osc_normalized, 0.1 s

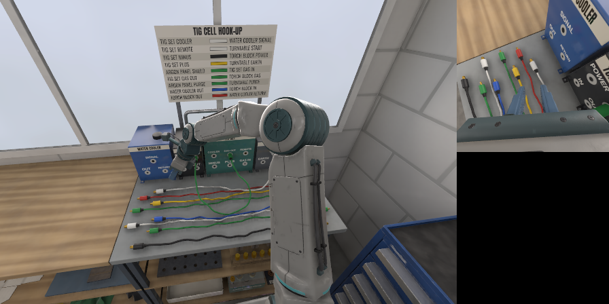R 589 244 137, 18 46 -87, 93 -36 0, 28. Base. Head -11 37. Camera 9 134 654, 79 -15 -60, -18 -98 0

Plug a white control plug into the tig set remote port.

[0.017, 0.120, -0.104, 0.004, 0.000, 0.098, 0.49, 0.000, 0.000, 0.000, 0.000, 0.000]
